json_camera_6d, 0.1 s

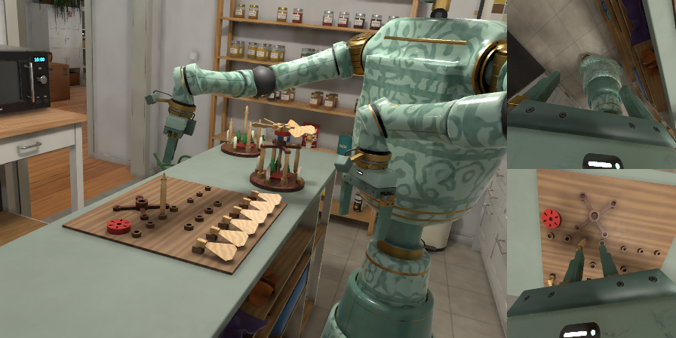R -224 -31 1118, -30 91 30, -1 -31 95, 29. L 221 107 870, -9 95 31, -40 -31 86, 110. Base. Camera 504, 10 -95 -30
{"right": {"position": [-0.224, -0.031, 1.118], "rotation": [-0.953, -0.285, -0.100, -0.006, -0.312, 0.950], "gripper": 0.029}, "left": {"position": [0.221, 0.107, 0.870], "rotation": [-0.915, 0.046, -0.402, -0.395, -0.314, 0.863], "gripper": 0.110}, "base": [0.000, 0.000, 0.000]}

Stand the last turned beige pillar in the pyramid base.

{"right": {"position": [-0.229, -0.015, 1.096], "rotation": [-0.952, -0.265, -0.154, -0.066, -0.313, 0.948], "gripper": 0.029}, "left": {"position": [0.221, 0.107, 0.870], "rotation": [-0.915, 0.046, -0.402, -0.395, -0.314, 0.863], "gripper": 0.110}, "base": [0.000, 0.000, 0.000]}
